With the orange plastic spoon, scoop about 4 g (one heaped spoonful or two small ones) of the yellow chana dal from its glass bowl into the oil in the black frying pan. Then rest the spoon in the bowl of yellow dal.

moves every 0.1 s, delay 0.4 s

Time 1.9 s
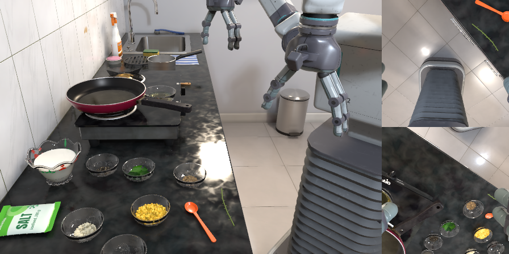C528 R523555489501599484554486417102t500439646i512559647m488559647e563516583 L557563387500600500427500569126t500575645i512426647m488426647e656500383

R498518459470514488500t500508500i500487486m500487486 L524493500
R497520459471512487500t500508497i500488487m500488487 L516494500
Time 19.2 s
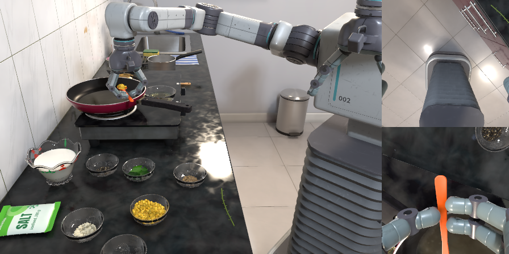C528 R454594480499600498410498457005t500486630i512508631m488508630e519548554 L577557388500600500427500569126t500575645i512426647m488426647e674498376

hold
R502497500499499501500
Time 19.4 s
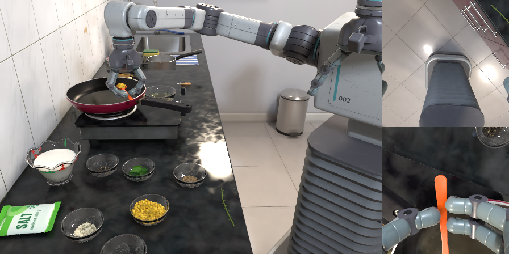C528 R454594481499600498409498458005t500486630i512508631m488508630e519548555 L577557388500600500427500569126t500575645i512426647m488426647e674498376

R503495500496497503500
R504493501493495505500
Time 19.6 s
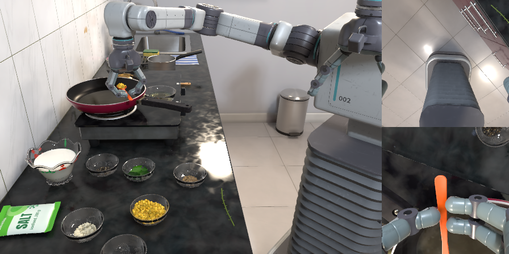C528 R454594481499600498409498458005t500486630i512508631m488508630e519548555 L577557388500600500427500569126t500575645i512426647m488426647e674498376

R506493502488493507500
R508493503484491509500
